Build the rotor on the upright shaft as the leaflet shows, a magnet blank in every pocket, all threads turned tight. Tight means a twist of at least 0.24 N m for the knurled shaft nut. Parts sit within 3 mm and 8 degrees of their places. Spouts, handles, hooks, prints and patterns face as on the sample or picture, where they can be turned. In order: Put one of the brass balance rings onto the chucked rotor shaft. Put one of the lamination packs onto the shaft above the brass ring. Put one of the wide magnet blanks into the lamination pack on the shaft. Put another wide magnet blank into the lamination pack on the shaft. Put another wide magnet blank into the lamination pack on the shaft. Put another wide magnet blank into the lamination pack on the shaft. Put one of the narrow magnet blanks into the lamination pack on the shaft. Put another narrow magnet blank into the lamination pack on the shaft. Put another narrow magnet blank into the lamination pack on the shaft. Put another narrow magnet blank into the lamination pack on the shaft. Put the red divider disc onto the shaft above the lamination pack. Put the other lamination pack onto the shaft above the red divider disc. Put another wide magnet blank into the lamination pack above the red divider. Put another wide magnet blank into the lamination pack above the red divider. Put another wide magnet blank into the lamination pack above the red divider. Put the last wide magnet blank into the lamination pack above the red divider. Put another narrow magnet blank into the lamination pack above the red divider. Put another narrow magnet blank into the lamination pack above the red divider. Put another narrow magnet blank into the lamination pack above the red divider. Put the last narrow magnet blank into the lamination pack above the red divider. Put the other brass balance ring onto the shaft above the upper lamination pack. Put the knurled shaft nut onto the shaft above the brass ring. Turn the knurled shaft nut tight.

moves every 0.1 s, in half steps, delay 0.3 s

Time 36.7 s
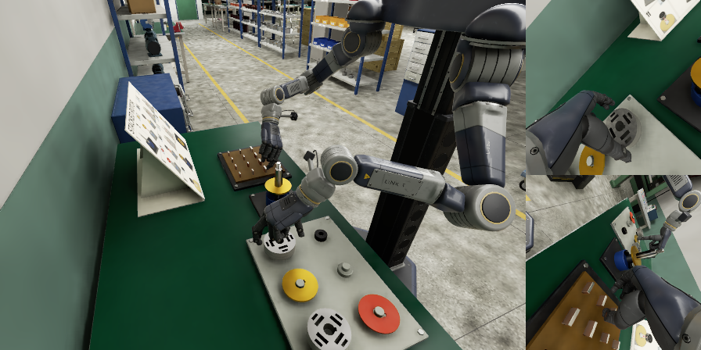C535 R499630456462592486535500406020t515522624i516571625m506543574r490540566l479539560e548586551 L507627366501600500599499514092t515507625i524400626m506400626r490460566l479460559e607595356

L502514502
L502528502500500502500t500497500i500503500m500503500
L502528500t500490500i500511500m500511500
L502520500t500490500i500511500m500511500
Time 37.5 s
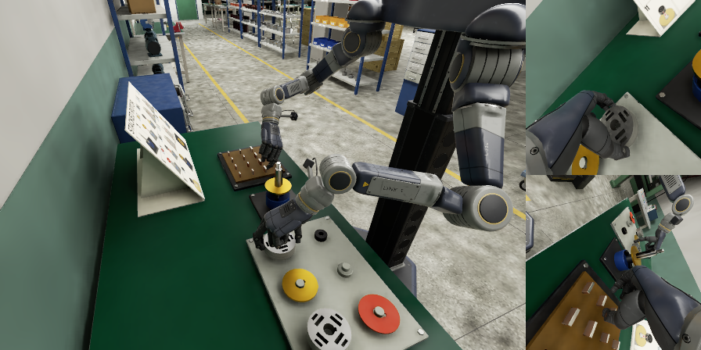C535 R499630456462592486535500406020t515522624i516571625m506543574r490540566l479539560e548586551 L506632366500600501599500514076t515500625i524409626m506409626r490460566l479460559e608597358

Lt503453492i498522499m500522496r500500497l500500497
Lt503452491i498524498m500524495r500500497
Lt503453491r500500497l501499498
Lr500500497l501499498
L500490502r500500497l500499498
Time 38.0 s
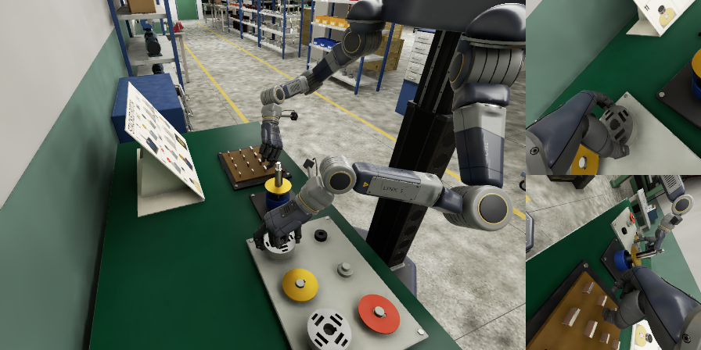C535 R499630456462592486535500406020t515522624i516571625m506543574r490540566l479539560e548586551 L506633366500600501599500514073t515497625i524410626m506409625r490460563l479460557e608597358

L500478502498502500500
L501456504498506502500r500499497l500500498
L502438512500512502500
L503420532500522500500l500499498e478466467
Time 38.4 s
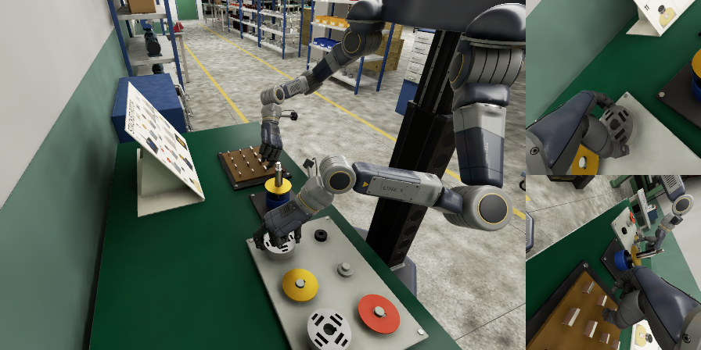C535 R499630456462592486535500406020t515522624i516571625m506543574r490540566l479539560e548586551 L506632366500600501599500514072t515497625i524410626m506409625r490460560l479459554e608597358

L502412550500532500500e470460465
L503416564500536500500r499499499e465462471
L504424572500536500500e460464478
L503428579500534500500e455464483
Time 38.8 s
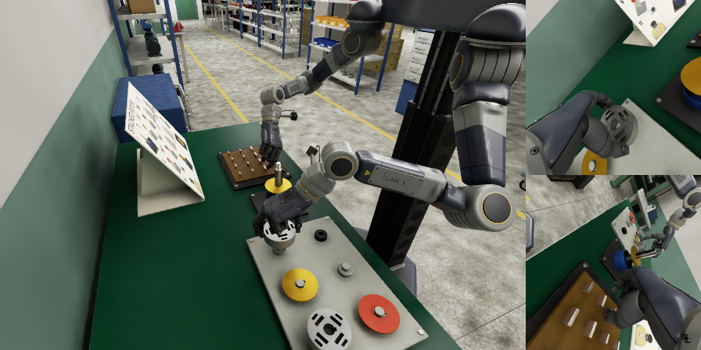C535 R499630456462592486535500406020t515522624i516571625m506543574r490540566l479539560e548586551 L506622370500600500600500505072t515497625i524410626m506409625r490459557l478459552e606593354

L504432583500534500500e449464488
L504438586500536500500e446466495
L505444588500536500500e445468499
L503454589502534500500e444472507
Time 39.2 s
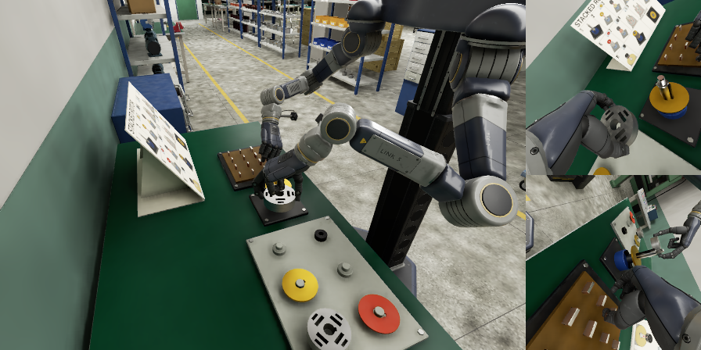C535 R499630456462592486535500406020t515522624i516571625m506543574r490540566l479539560e548586551 L507607382500600500598500481072t515497625i524410626m506409625r490458556l478458551e597585349

L504468586502532500500e449478513
L503494566500526502500e468494515
L503516540500518502500e488508512
L503516516502510500500e499508506
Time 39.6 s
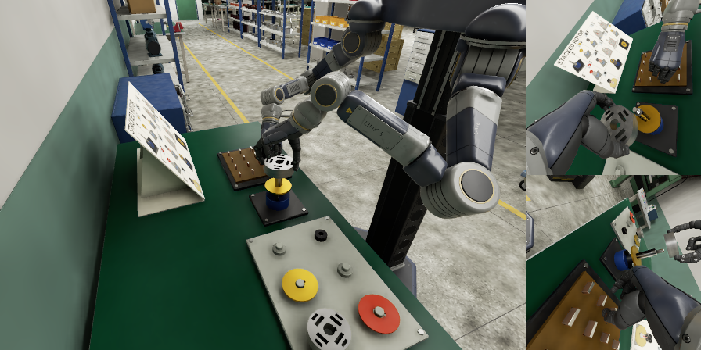C535 R499630456462592486535500406020t515522624i516571625m506543574r490540566l479539560e548586551 L507595404500600500588500453072t516497625i524410626m506409625r490458556l478458551e585578349

Le500502502
hold
hold
hold
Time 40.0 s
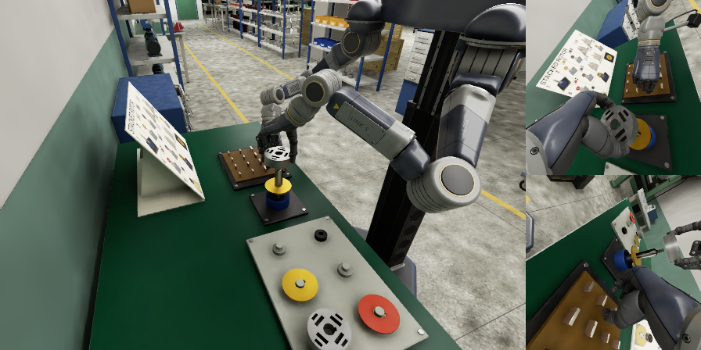C535 R498630456462592486535500406020t515522624i516571625m506543574r490540566l479539560e548586551 L507597414500600500580500440072t516497625i524410626m506409625r490458556l478458551e581578352

hold
L502506502
L502518502
L504522499
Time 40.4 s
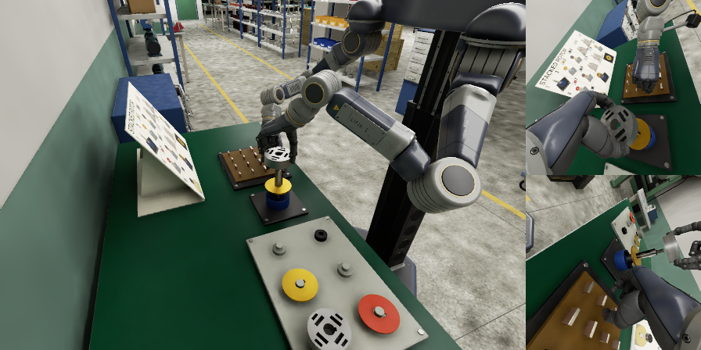C535 R499630456462592486535500406020t515522624i516571625m506543574r490540566l479539560e548586551 L507597414500600501580500440072t516497625i524410626m506409625r490458556l478458551e581578352

L504516497
L502506500
hold
hold
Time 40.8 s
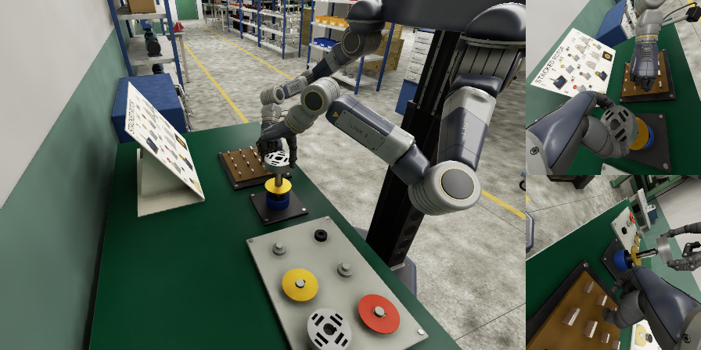C535 R498630456462592486535500406020t515522624i516571625m506543574r490540566l479539560e548586551 L507601414500600501580500440072t516497625i524410626m506409625r490458556l478458551e583580353

hold
hold
Lt501454491m500524496r500499500
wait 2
L504496499
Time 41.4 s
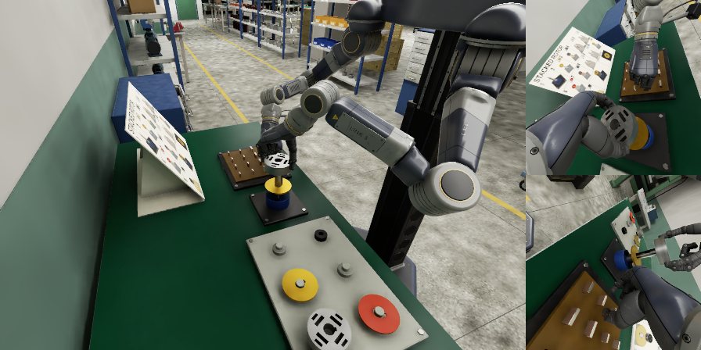C535 R499630456462592486535500406020t515522624i516571625m506543574r490540566l479539560e548586551 L507602414500600501580500440072t516497625i524410626m506409625r490458556l478458551e583581353

L506496499
L506500499
L504502499
L502504500
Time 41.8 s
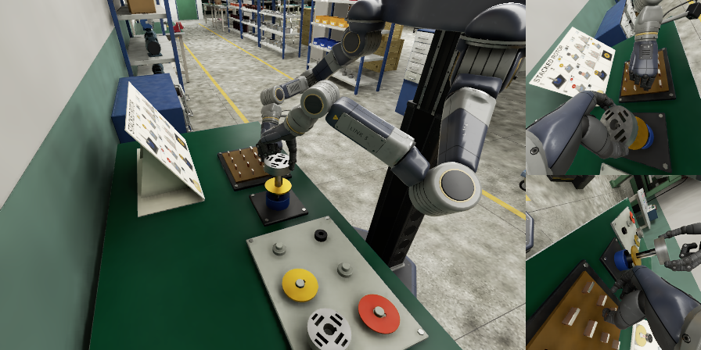C535 R498630456462592486535500406020t515522624i516571625m506543574r490540566l479539560e548586551 L507602414500600501580500440072t514497625i524410626m506409625r490457556l478458551e583581353

L502504500t504454491
hold
hold
L502494500500500500500
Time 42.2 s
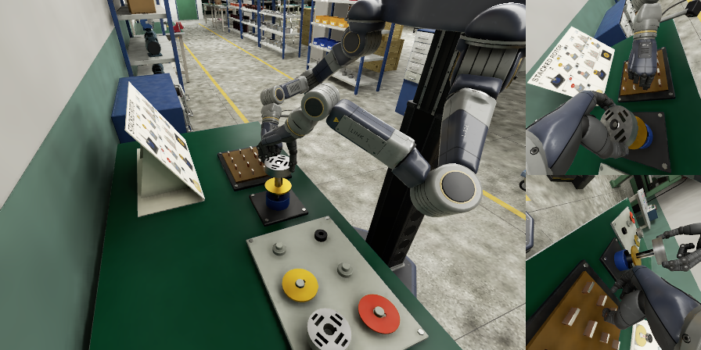C535 R499630456462592486535500406020t515522624i516571625m506543574r490540566l479539560e548586551 L507604414500600501580500440072t514497625i524410626m507409625r490457556l478458551e584582353

hold
L502496500
L504512499
R502500500 L504528499e512512502
R502514500 L502538500e515516504
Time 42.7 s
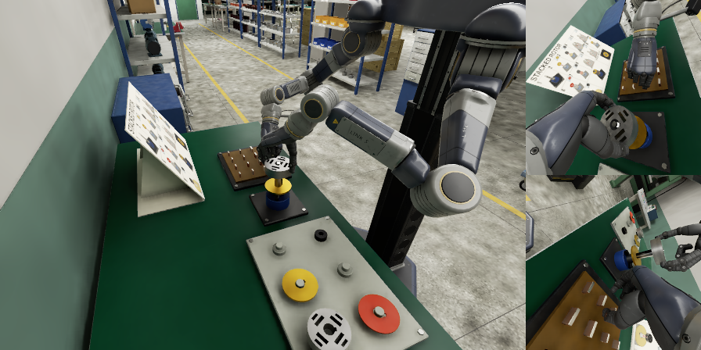C535 R499630456462592486535500406020t515522624i516571625m506543574r490540566l479539560e548586551 L507605414501600501580500440072t515497625i524410626m507409625r490457556l478458551e584583353

R502526502t500504500i499498500 L502544500t502464496i498518500m499519498e513518508
R502524502i499497500 L504542499t501488500i499506500m500506499e513516508
R502516502t500504500 L504530499t500501500i500499500m500499500
R504508499t500504500i500496500 L502514502t499502500i500498500m501498500
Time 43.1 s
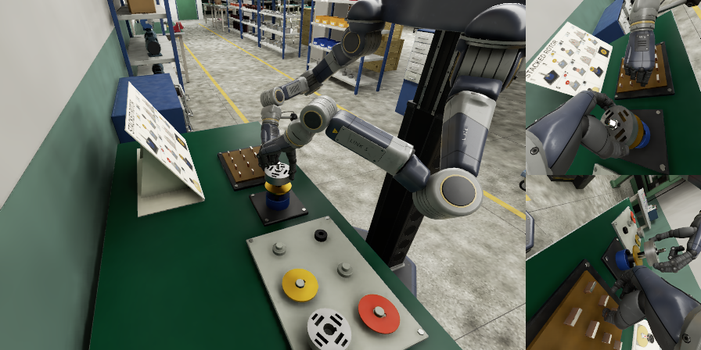C535 R499633456463592486536500407020t515522624i516571625m506543574r490540566l479539560e548587550 L507612414501600501580500440072t515497625i524410626m507409625r490457556l478458551e587585354

Lt499503500i500497500m500497500
Rt500503500i500496500 Lt500503500i500496500m500496500
Rt500499500i500501500 Lt500506500i500494500m500493500r500500503l501502502
Rt500504499i500496499m500500499r500500499l500500499 Lm500495500r500501504l500501503
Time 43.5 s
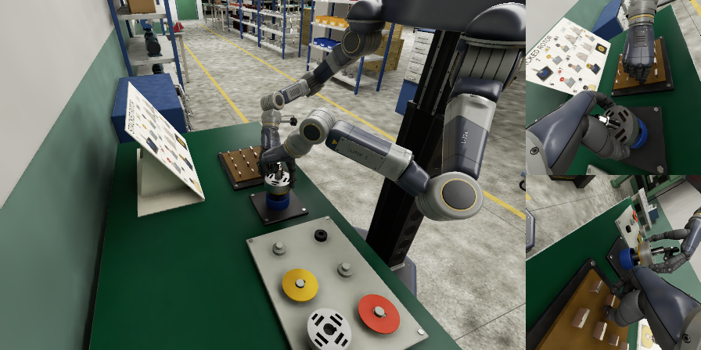C535 R499636456462592485535500406013t515528624i515567625m506543574r490540566l479539560e549588550 L507618414500600501580500440078t515500625i524407626m507407625r490457556l478458551e589588355

R502496502t500510498i501491498m500500497r500500497l501500497 L504500499r500502507l500502506
R502486502t501515496i502486496 Li500499500
R502474500m500500497r500500497l501500497 L504494499r500499503l500500503
R503454493500506500500t501514496i502486496m500500497r500500497 L502470500r500500502l501500502
